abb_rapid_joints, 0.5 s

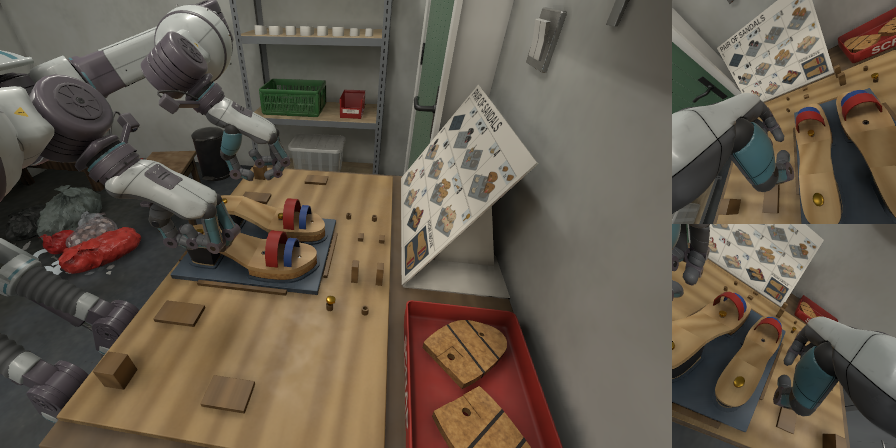R joints 150 41 -103 128 68 -78 89, 650 -42 101, 0 1 -100, 100 3 0, 9, tips 24 37 134, 26 79 136, 9 54 93. L joints 151 52 -103 128 69 -89 95, 669 173 122, 1 -1 -100, -94 -34 -1, 8, tips 24 -38 133, 26 -79 136, 8 -54 93. Torso joints 284. Base. Camera 949 -414 463, -15 79 -59, 98 19 0
T_ROB_R: MoveAbsJ [149.6,41.4,-103.1,128.2,68.2,-77.7,88.9], vmax, fine, tool0;
T_ROB_R: g_MoveTo 9.3;
T_ROB_R: Set_thumb [24.2,36.8,133.7];
T_ROB_R: Set_index [26.3,79.0,135.5];
T_ROB_R: Set_middle [8.6,54.1,93.0];
T_ROB_L: MoveAbsJ [150.9,52.4,-102.7,127.9,69.0,-88.7,95.3], vmax, fine, tool0;
T_ROB_L: g_MoveTo 8.0;
T_ROB_L: Set_thumb [23.9,-37.9,133.3];
T_ROB_L: Set_index [26.1,-78.6,135.5];
T_ROB_L: Set_middle [8.1,-54.1,92.9];
Set_torso [284.4];
Set_base [0.0,0.0,0.0];

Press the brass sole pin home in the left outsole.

T_ROB_R: g_MoveTo 8.9;
T_ROB_R: Set_thumb [24.2,37.1,133.6];
T_ROB_R: Set_index [26.2,79.6,135.8];
T_ROB_R: Set_middle [9.1,54.1,92.6];
T_ROB_L: MoveAbsJ [150.1,56.0,-100.8,129.5,70.0,-79.6,78.4], vmax, fine, tool0;
T_ROB_L: Set_thumb [24.6,-38.0,132.7];
T_ROB_L: Set_index [25.7,-78.6,135.5];
T_ROB_L: Set_middle [8.0,-54.1,93.0];
Set_base [0.1,0.0,0.0];
